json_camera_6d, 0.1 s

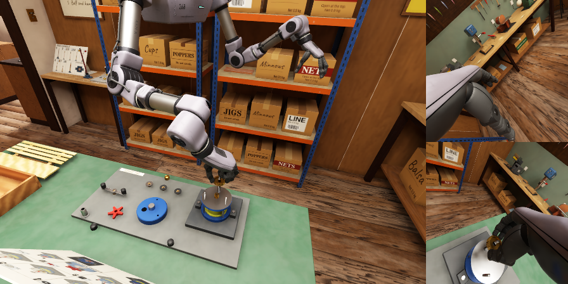R 20 115 671, -5 83 56, 97 -9 22, 30, tips 15 24 124, 22 68 125, 5 69 125, -12 43 56, -28 40 51. L 462 -331 1015, -4 84 54, -83 -33 45, 96, tips 15 12 123, 26 -105 124, 5 -106 125, -16 -106 122, -40 -102 103. Base. Camera 612, 4 -84 -55
{"right": {"position": [0.020, 0.115, 0.671], "rotation": [-0.232, -0.553, 0.800, 0.972, -0.093, 0.217], "gripper": 0.030, "thumb": [0.015, 0.024, 0.124], "index": [0.022, 0.068, 0.125], "middle": [0.005, 0.069, 0.125], "ring": [-0.012, 0.043, 0.056], "little": [-0.028, 0.040, 0.051]}, "left": {"position": [0.462, -0.331, 1.015], "rotation": [-0.552, 0.437, -0.710, -0.833, -0.327, 0.447], "gripper": 0.096, "thumb": [0.015, 0.012, 0.123], "index": [0.026, -0.105, 0.124], "middle": [0.005, -0.106, 0.125], "ring": [-0.016, -0.106, 0.122], "little": [-0.040, -0.102, 0.103]}, "base": [0.000, 0.000, 0.000]}

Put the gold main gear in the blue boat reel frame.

{"right": {"position": [0.019, 0.133, 0.683], "rotation": [-0.231, -0.552, 0.801, 0.972, -0.092, 0.217], "gripper": 0.014, "thumb": [0.015, 0.035, 0.122], "index": [0.022, 0.064, 0.124], "middle": [0.005, 0.062, 0.123], "ring": [-0.012, 0.043, 0.056], "little": [-0.027, 0.040, 0.051]}, "left": {"position": [0.462, -0.331, 1.015], "rotation": [-0.552, 0.436, -0.710, -0.833, -0.327, 0.446], "gripper": 0.096, "thumb": [0.015, 0.012, 0.123], "index": [0.026, -0.105, 0.124], "middle": [0.005, -0.106, 0.125], "ring": [-0.016, -0.106, 0.122], "little": [-0.040, -0.102, 0.103]}, "base": [0.000, 0.000, 0.000]}
